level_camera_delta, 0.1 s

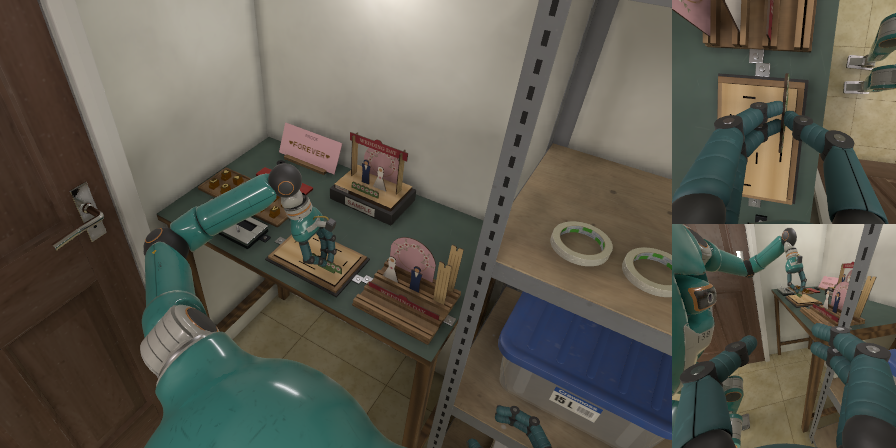R 260 839 418, -66 9 75, 75 -3 66, 60, tips 0 -39 145, 12 38 146, -12 38 146. L -30 876 861, 34 94 -9, -53 11 -84, 0, tips 0 6 144, 12 -7 146, -12 -7 146. Base. Camera 951, 0 66 75, 100 0 0

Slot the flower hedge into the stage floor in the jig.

R500500500500500500501t500500500i500500500m500500500 L468499525500500500500t500471481i500524487m500524487 B500500500
